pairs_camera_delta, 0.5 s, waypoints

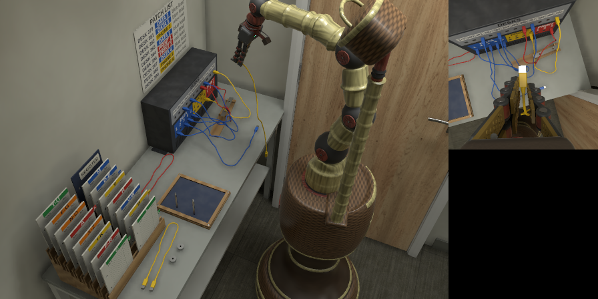R 66 -377 1876, -24 55 80, 62 -56 56, 13. Camera 2308, 0 -71 -71

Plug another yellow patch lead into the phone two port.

position x=+1 y=-8 z=+8 rotation rx=+0.6 ry=-0.7 rz=-0.8 grip=-13
